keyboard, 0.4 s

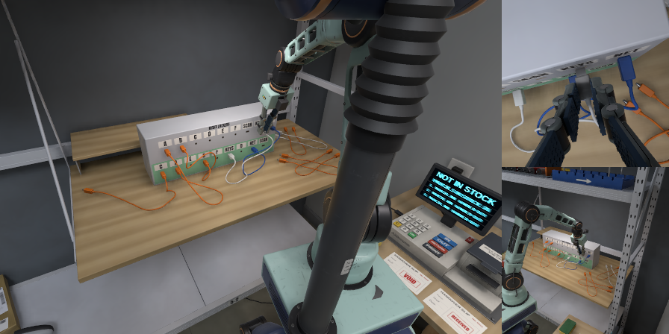R 66 440 919, -19 93 30, 85 0 52, 16. Camera 583, 2 56 83, 100 -4 0

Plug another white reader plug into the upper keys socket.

> a5 f1 w8 x8
